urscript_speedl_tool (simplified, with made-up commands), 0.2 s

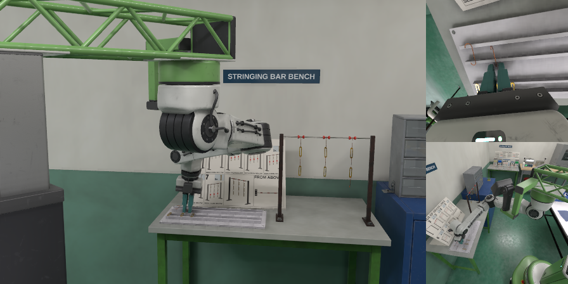R -97 489 1585, -9 99 7, 99 10 -10, 10. Base. Camera 1337, 0 14 99, 100 0 0

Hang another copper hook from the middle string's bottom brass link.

speedl(in_tool([0.001, 0.002, 0.014, 0.00, 0.00, 0.00]), a=5)
rq_move(228)
set_base([0.000, 0.000, 0.00])
